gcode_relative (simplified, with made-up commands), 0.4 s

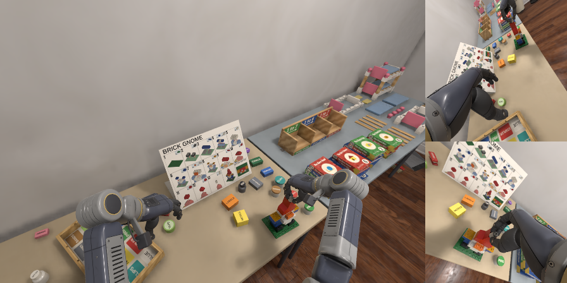R 508 -372 199, 2 2 -100, 94 34 3, 8, tips 15 36 124, 23 60 125, 7 59 125, -10 43 55, -22 42 50. L 440 79 265, 0 0 -100, -62 79 0, 75, tips 15 -2 124, 24 -92 125, 6 -92 125, -10 -41 66, -21 -40 59. Base. Camera 117 -14 853, 75 -12 -65, -15 -99 0

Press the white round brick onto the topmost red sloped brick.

T1 G91 G1 X-1.8 Y0.2 Z-8.8 A0.1 B0.5 C0.0 S0.0
T2 G91 G1 X-0.3 Y0.2 Z0.1 A0.0 B0.0 C0.0 S74.9
